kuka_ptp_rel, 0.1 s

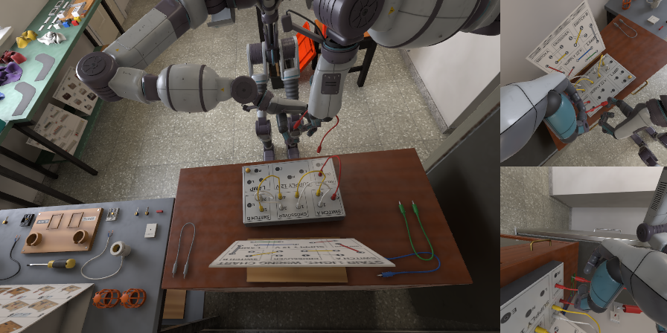R joints 110 47 -101 133 37 -27 -22, 584 67 162, 75 34 -56, -42 90 -3, 17, tips 24 31 134, 26 82 136, 9 54 93. L joints 117 40 -71 109 91 -105 59, 611 88 332, -49 9 -87, -86 15 49, 0, tips 23 -48 134, 28 -65 136, 9 -56 79. Torso joints 462. Base. Camera 1030 -27 799, -49 -12 -86, 3 99 -16

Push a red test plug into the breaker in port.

R: PTP_REL {A1 -0.46, A2 -1.89, A3 0.32, A4 -1.87, A5 0.29, A6 0.03, A7 0.32}
R: GRIP(12.6)
R: SET_index({index_x 0.3, index_y -1.8, index_z 0.0})
L: PTP_REL {A1 -0.01, A2 0.00, A3 -0.01, A4 -0.06, A5 -0.01, A6 0.01, A7 -0.06}
